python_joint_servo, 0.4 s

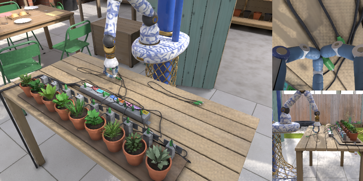R joints 13 39 13 118 -20 25 -106, 462 -16 31, 1 0 -100, -51 86 0, 2, tips 0 -4 133, 11 7 132, -8 5 133. Torso joints 561. Base. Camera 1262 795 736, -64 -49 -58, -60 80 -1
arm.servo_j([0.235, 0.678, 0.230, 2.062, -0.349, 0.431, -1.844])
arm.gripper.move(0.002)
arm.move_thumb(0.000, -0.004, 0.133)
arm.move_index(0.011, 0.007, 0.132)
arm.move_middle(-0.008, 0.005, 0.133)
torso.move(0.561)
base.move(0.000, 0.000, 0.000)

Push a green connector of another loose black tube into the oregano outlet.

arm.servo_j([0.261, 0.645, 0.252, 2.063, -0.336, 0.466, -1.864])
arm.gripper.move(0.000)
arm.move_thumb(0.000, -0.001, 0.131)
arm.move_index(0.009, 0.005, 0.130)
arm.move_middle(-0.004, 0.002, 0.131)
